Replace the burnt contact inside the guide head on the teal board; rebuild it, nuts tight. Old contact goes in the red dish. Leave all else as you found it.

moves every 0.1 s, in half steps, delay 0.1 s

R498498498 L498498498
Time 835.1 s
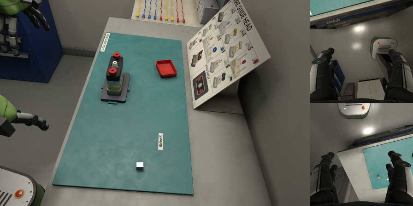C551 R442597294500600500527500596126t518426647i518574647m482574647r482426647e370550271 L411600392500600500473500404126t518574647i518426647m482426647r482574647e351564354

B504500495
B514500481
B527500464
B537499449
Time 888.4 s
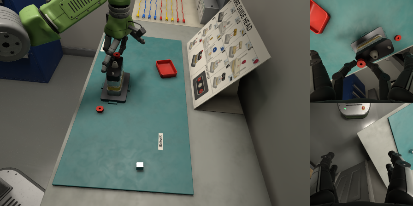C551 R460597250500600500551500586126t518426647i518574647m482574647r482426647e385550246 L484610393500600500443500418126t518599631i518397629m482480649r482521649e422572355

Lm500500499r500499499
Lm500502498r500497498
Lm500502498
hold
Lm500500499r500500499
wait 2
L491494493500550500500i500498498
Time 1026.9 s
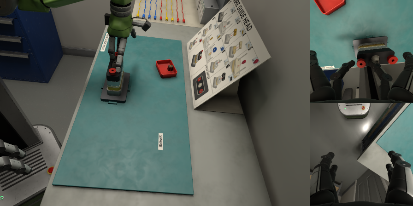C551 R434597279500600500580500560126t518426647i518574647m482574647r482426647e363551305 L485610394499600500481500402126t519598631i518396628m482475649r482526650e410561386

Lm500502498r500498498
hold
Lr500500499
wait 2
L497494506500460498500
L497488512500418498500
L496490517500394500500
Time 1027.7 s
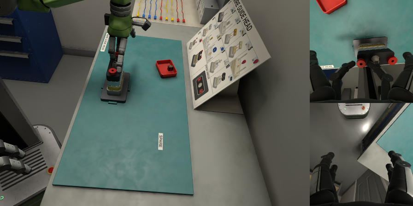C551 R434597279500600500580500560126t518426647i518574647m482574647r482426647e363551305 L485610395499600500491500400126t519598631i518396628m482477647r482523647e410562386

L492494517500386500500
L486498516500380500500
L484498514500380500500
L481498510500380502500e496514500
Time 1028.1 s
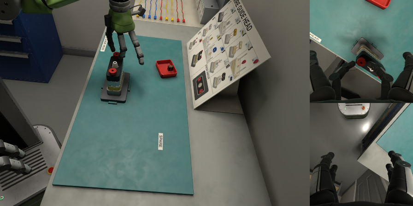C551 R434597279500600500580500560126t518426647i518574647m482574647r482426647e363551305 L484609398500600500567500426126t519598631i518396628m482477647r482523647e410566387

L481498506500380502500e492504499
L478498501500380500500e488500497
L480498498502382500500e485498496
L479500494500382502500e487498495
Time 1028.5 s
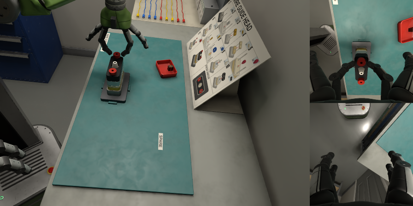C551 R434597279500600500580500560126t518426647i518574647m482574647r482426647e363551305 L480608400500600500600500505126t519598631i518396628m482477647r482523647e407568387

L481498490500380500500e489498495
L482498488500380500500e489500495
L486498485500380500500e492502497
Re502502500 L492500483500380502500e496498496
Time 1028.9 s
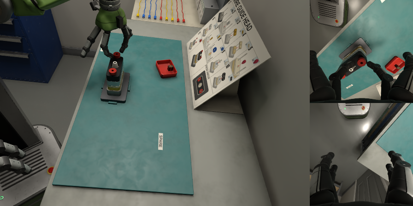C551 R434597279500600500580500559126t518426647i518574647m482574647r482426647e363551305 L477608398500600500561500580126t519598631i518396628m482477647r482523647e404568386

L494500483500380502500e500498496
L498498482500380500500e502498498
L502498484500380500500e506500497
L506498485500380500500e510500499
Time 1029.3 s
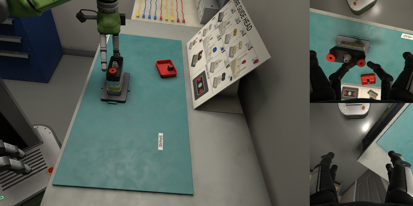C551 R434597279500600500580500560126t518426647i518574647m482574647r482426647e363551305 L476609394499600500477500597126t519598631i518396628m482477647r482523647e403568385

L511498487500378500500e514502498
L513498488500380498500e514502500
L513498492500380498500e516500500
L514500496500380500500e516500500
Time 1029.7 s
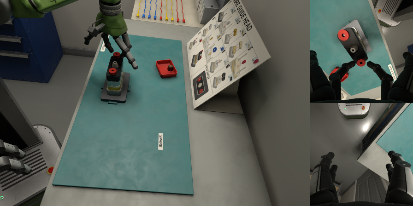C551 R434597279500600500580500559126t518426647i518574647m482574647r482426647e363551305 L479608391499600500410499544126t519598631i518396628m482477647r482523647e405568385

Re500492500 L514502500500382500500e520506502
Re500490500 L513506505500388498500e518514502
L511506507500402498500
L505502505500440498500
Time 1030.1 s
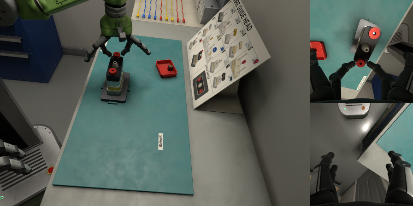C551 R434597279500600500580500559126t518426647i518574647m482574647r482426647e363550305 L482609391499600500408499461126t519598631i518396628m482477647r482523647e409569385

L500498504500478500500
hold
hold
Lm500508500r500492500
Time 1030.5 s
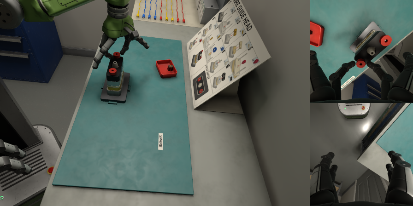C551 R434597279500600500580500559126t518426647i518574647m482574647r482426647e363550305 L483610392499600500422499438126t519598631i518396628m482477647r482523647e410570385

Lm500511500r500490500
Lr500490499
Lm500512498r500491499
Lm500514497r500488498
hold
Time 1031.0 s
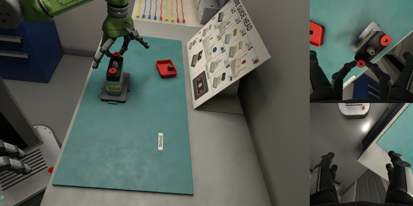C551 R434597279500600500580500560126t518426647i518574647m482574647r482426647e363550305 L483610392499600500421499438126t519598631i518396628m482482649r482518648e410570385

Lr500487497
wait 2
L492502497500540500500
L485502494500582498500
L479502494500608498500
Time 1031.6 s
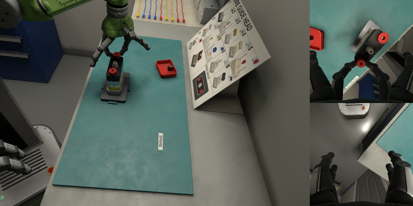C551 R434597279500600500580500560126t518426647i518574647m482574647r482426647e363550305 L483610391499600500411499454126t519598631i518396628m482482649r482517649e410570385

L477502497498616500500
L478502501498620502500
Re502502500 L479502507500622500500e478474499
Re502504500 L481502510500622500500e480478500
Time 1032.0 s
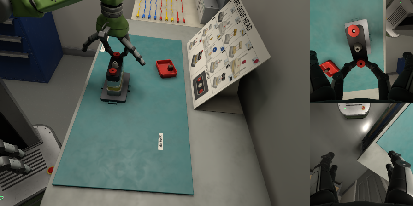C551 R434597279500600500580500560126t518426647i518574647m482574647r482426647e363550305 L479610391500600500407500536126t519598631i518396628m482482649r482517649e405567385

L483502512498622500500e486492502
L486502516498620500500e492504501
L488502518500620500500e496504502
L494502519500622500500e500502502
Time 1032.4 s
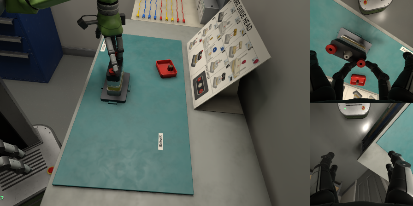C551 R434597279500600500580500560126t518426647i518574647m482574647r482426647e363551305 L476610394500600499468501595126t519598631i518396628m482482649r482517649e402564385

L498502518500622500500e504498504
Re500500500 L500502518500620500500e508494503
L504502518502620500500e513500505
L508502515502620500500e517502504
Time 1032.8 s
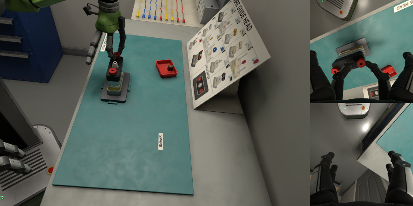C551 R434597279500600500580500560126t518426647i518574647m482574647r482426647e363551305 L477610398500600499553501585126t519598631i518396628m482482649r482517649e402563386

Re502502500 L511502511500620500500e517496504
L513502509500622500500e519496504
Re502504500 L515502504500622500500e518494502
L514502500502620500500e518496502
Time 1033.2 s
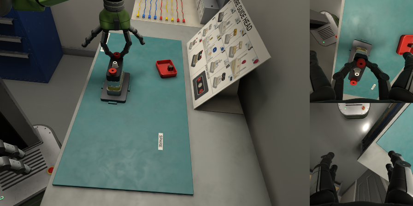C551 R434597279500600500580500559126t518426647i518574647m482574647r482426647e363551305 L480610400500600499599501513126t519598631i518396628m482482649r482517649e405563387

L516502496502620500500e516496500
L513502492500622498500e514498500
L511500489500622498500e512500499
L508502485500620500500e508500497
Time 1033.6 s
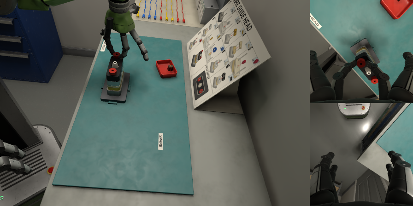C551 R434597279500600500580500559126t518426647i518574647m482574647r482426647e363552305 L484610398499600499573500432126t519598631i518396628m482482649r482517649e409562387

L504502483500620500500e506502497
Re502502500 L500502484500614498500e502498496
L498502484500598498500
L497502490500560500500
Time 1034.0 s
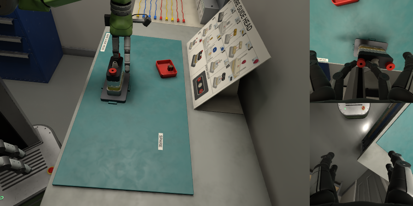C551 R434597279500600500580500560126t518426647i518574647m482574647r482426647e364552305 L485610395499600500499500400126t519598631i518396628m482482649r482517649e410561386

hold
hold
hold
Lm500494500r500506500
Lm500491500r500509500
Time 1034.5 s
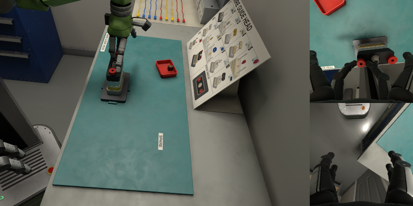C551 R434597279500600500580500560126t518426647i518574647m482574647r482426647e364552305 L485610394499600500481500402126t519598631i518396628m482482649r482517649e410560386

Lm500489500r500511500
Lm500495499r500504499
L496496500m500502499r500499499
Lm500505499r500495498
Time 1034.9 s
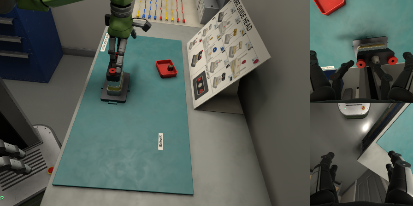C551 R434597279500600500580500560126t518426647i518574647m482574647r482426647e364552305 L485610394499600500481500402126t519598631i518396628m482473649r482525649e410560386

Lm500504499r500496499
Lm500502499r500499499
hold
Lm500500499
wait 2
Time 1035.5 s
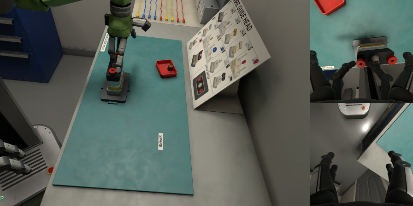C551 R434597279500600500580500559126t518426647i518574647m482574647r482426647e364552305 L485610394499600500481500402126t519598631i518396628m482478647r482522647e410560386

L497494506500460500500
L496490515500418500500
L494490517500394500500
L492494517500386500500
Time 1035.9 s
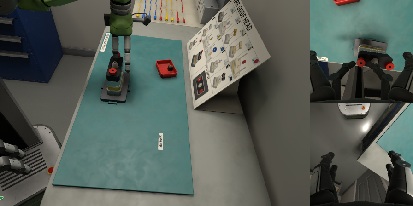C551 R434597279500600500580500560126t518426647i518574647m482574647r482426647e363552305 L485609396499600500520500402126t519598631i518396628m482477647r482522647e410561386

L488498516500382500500
L484498514502380500500
L481498510502380500500
L481498506500380500500
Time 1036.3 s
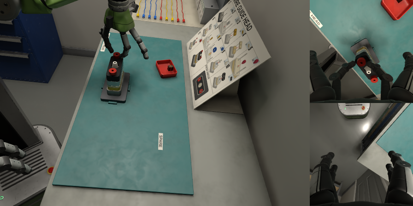C551 R434597279500600500580500560126t518426647i518574647m482574647r482426647e364552305 L483609399500600500588500452126t519598631i518396628m482477647r482522647e409565387

L480498502500380500500
L480498498500380502500
L479500494500380502500
L481500490500382502500
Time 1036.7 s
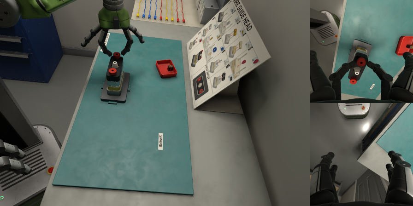C551 R434597279500600500580500559126t518426647i518574647m482574647r482426647e364552305 L479609399500600500593500537126t519598631i518396628m482477647r482522647e407570387

Re498486500 L484500488500382500500
L488498485500380500500
L490498483500380500500
L494498483500382502500
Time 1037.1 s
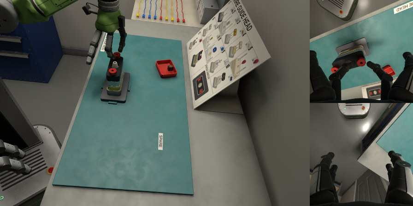C551 R434597279500600500580500559126t518426647i518574647m482574647r482426647e363550305 L476609396500600500531500595126t519598631i518396628m482477647r482522647e405574386

L498498482500382502500
L502498484500380500500
L506500485500380500500
L511500487500380500500
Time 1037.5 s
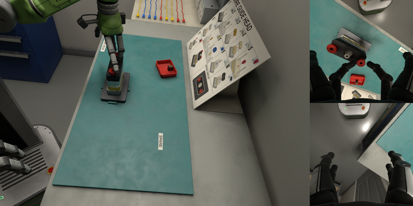C551 R434597279500600500580500559126t518426647i518574647m482574647r482426647e363550305 L477609393499600501447499585126t519598631i518396628m482477647r482522647e405573385

L511498489500380498500
L513498492500380498500
L516500496500380498500
L516502500500382500500
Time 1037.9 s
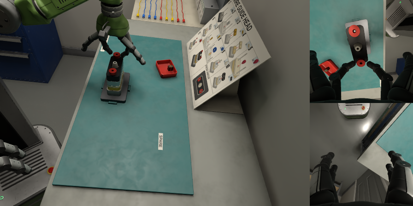C551 R434597279500600500580500560126t518426647i518574647m482574647r482426647e363550305 L480609391499600500401499513126t519598631i518396628m482477647r482522647e408574385

L513504505500388500500
L509506507500402498500
L505502505500440498500
hold
